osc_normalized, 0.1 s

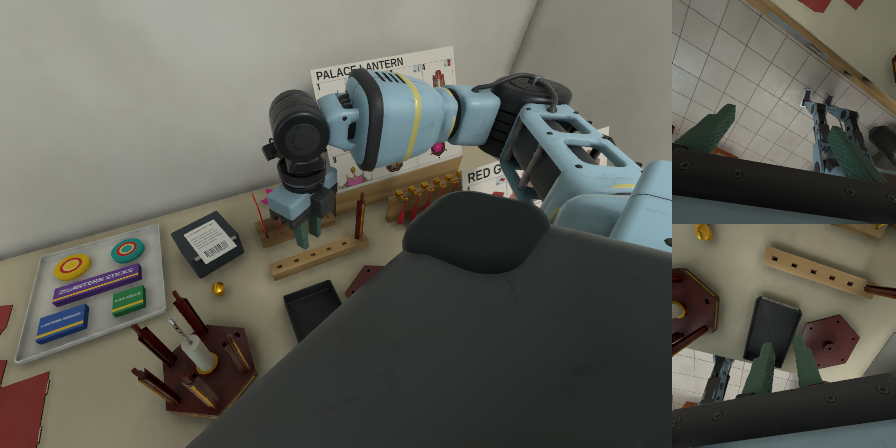R 412 -276 990, -1 1 -100, 16 -99 -1, 24. L 279 403 1147, 1 0 -100, 0 -100 0, 110. Base. Head -45 46. Camera 124 -57 1394, 49 -49 -72, -71 -71 0

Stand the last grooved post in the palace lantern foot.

[0.030, -0.162, 0.000, 0.001, 0.006, -0.114, 0.57, 0.000, 0.000, 0.000, 0.000, 0.000, 0.000, -1.00, 0.000, 0.000, 0.000, 0.000, 0.000]
